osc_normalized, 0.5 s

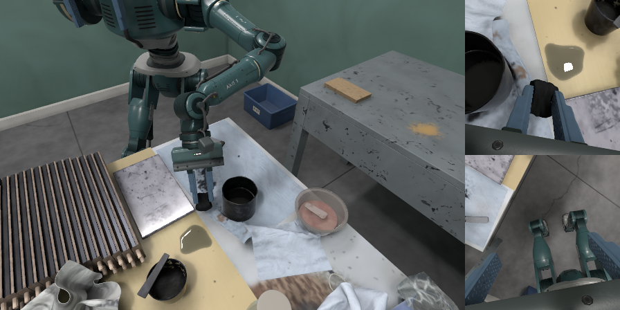R 347 59 332, 0 0 -100, 0 -100 0, 110. L 609 369 51, 52 20 -83, 37 -93 1, 24. Camera 936 504 532, -70 -14 -70, -19 98 0

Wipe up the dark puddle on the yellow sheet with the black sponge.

[0.000, 0.000, 0.000, 0.000, 0.000, 0.000, -1.00, 0.218, 0.047, -0.030, -0.006, 0.003, 0.518, 0.57]
